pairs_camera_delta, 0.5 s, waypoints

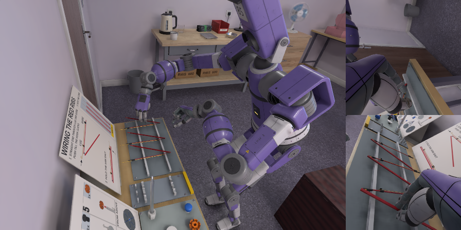R -154 25 1079, -9 82 56, -19 54 -82, 0, tips 15 38 124, 24 52 125, 6 53 125, -10 42 56. L 8 43 1019, -73 64 22, 28 59 -76, 5, tips 15 -33 124, 15 -61 126, 6 -44 74, -10 -40 66. Base. Camera 710, 7 -80 -60

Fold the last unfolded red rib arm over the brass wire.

R: position x=-2 y=+9 z=+10 rotation rx=-1.6 ry=+2.4 rz=-0.2 thumb thumb_x=+2 thumb_y=+12 thumb_z=-4 index index_x=-2 index_y=-6 index_z=-2 middle middle_x=-1 middle_y=-5 middle_z=-3 ring ring_x=+0 ring_y=+0 ring_z=+0 | L: position x=-1 y=+0 z=+1 grip=+1 index index_x=+0 index_y=+1 index_z=+0 middle middle_x=+0 middle_y=+0 middle_z=-1 ring ring_x=+0 ring_y=+0 ring_z=-1 | base forward=+0 left=+0 turn_left=+0.0
